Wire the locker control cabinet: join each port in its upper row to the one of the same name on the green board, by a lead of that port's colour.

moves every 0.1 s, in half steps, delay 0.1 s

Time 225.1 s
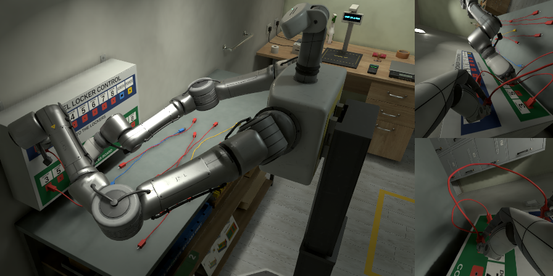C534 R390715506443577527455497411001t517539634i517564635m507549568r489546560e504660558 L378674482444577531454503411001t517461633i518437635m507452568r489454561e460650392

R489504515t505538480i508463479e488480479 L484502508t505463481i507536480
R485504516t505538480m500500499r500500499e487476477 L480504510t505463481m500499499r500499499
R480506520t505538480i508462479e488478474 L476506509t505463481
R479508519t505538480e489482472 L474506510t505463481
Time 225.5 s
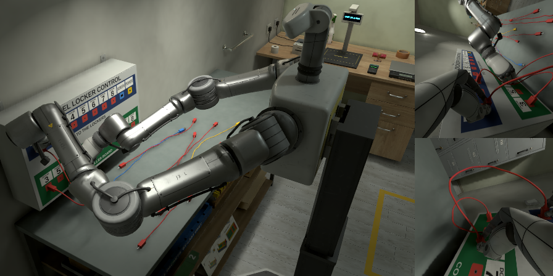C534 R389716506442577526455497411000t517540633i517564635m507549568r489546560e503657556 L376674482444577531454503411000t517460633i518436635m507451568r489453561e458650395

R478508521t505539480e492484473 L472506511t505463481
R476508522t505539480 L470508511t505464481
Rt505539480 Lt505464481
Rt505539480 Lt505464481
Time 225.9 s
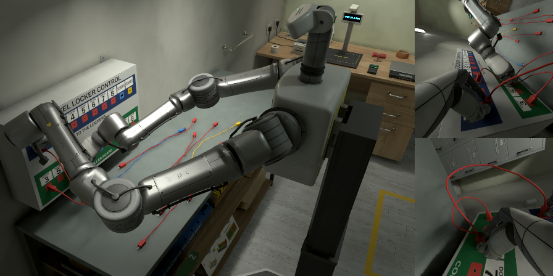C534 R388716507442577526455497411000t517540634i518564635m507549567r489546560e502655553 L375674482444577532454503411000t517459633i518435635m507451567r489453560e457651398

Rt505539480 Lt504465482
Rt505539480 L480506510t504465482
R490506512t505539480 L488504507t504465482
R498504507t505539480e497496510 L495502504t504465482
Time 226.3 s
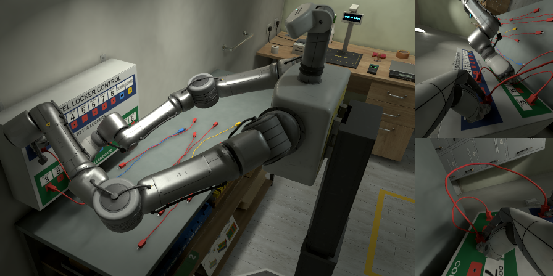C534 R387716507443577526455497411000t517539634i518564635m507549567r489546560e502654552 L375674483444577531454503411000t517459633i518435635m507451567r489453560e457651398

R505502502t505539479 L505500502t504465481i507538479
R512500498t505539480 L513498500t505465481
R514500497t505539480 L515498499t504464481
R512498498t505539480 Lt504464481
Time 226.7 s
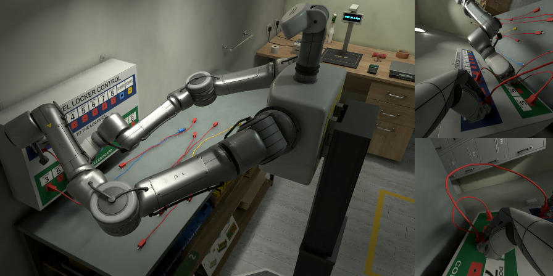C534 R388716507443577527455497411001t517539634i517564635m507549567r489546560e502654557 L376674483444577531454503411000t517460633i517436635m507451567r489453560e458650395

Rt505539479 Lt505463481
Rt505539479 L511496500t505463481
Rt505539479 Lt505463481
R510498498t504535483i507465482m499500501r500500501 Lt502480492i504520492
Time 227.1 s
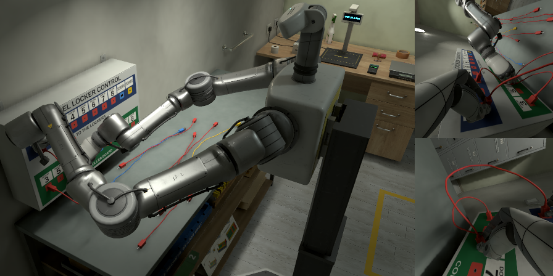C534 R388716507443577527455497411001t517539634i517564635m507549567r489546560e502655558 L376674483444577531454503411001t517460633i517436635m507451567r489453560e459650394

Rt502520492i504480492m499500504r500498505 L509496501t500499500i500500501
R510498498t499500499i500499499m499499509r500497507 Lt500500499i500499500
R508498499t499493500i499505500m500499507r500499506 Lt500500499
R510492498t499492500i498506500r500499506 L506494500t500500499i499500499
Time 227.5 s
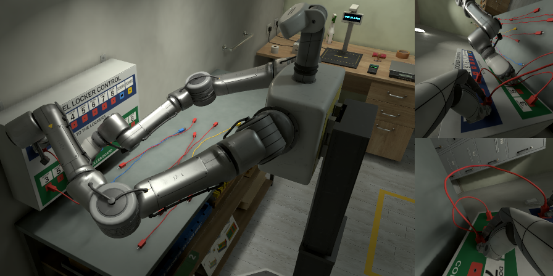C534 R388716507442577527455497411003t516538634i518565635m506548574r489544566e503655558 L376674482444577531454503411004t516463633i517434636m507451567r489453560e459650394

R513480500t499493501i498505501m500500502r500500505 L507486497i499499500
R525462499t499497501i499502501m500500502 L520478486t500502500i500497500
R547438495m500500502 L543472467
R566414492t500501500m500500502 L561476445
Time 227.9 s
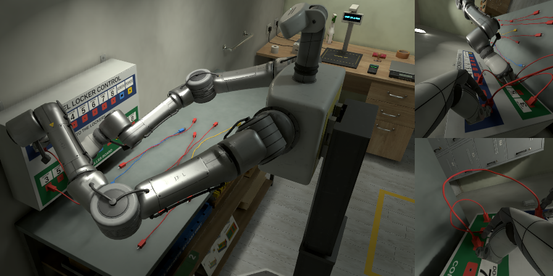C534 R391711506443577527455497411013t515530634i516571636m507547577r489544571e503653561 L379671480444577531454503411006t516464633i517432635m507451567r489453560e460649392

R576398493m500500502 L569484433499498498500t499503501i499499500m500500502r500502504e548474424
R580394496t500501500m500500502 L574500429497492497500i499500500m500502507r500501505
R580396498499502498500i500499499m500500502e508434557 L576516435494484496500t499503501m500501505r500501506
R583412492498506494500 L581530444492478495500m500501508r500501506
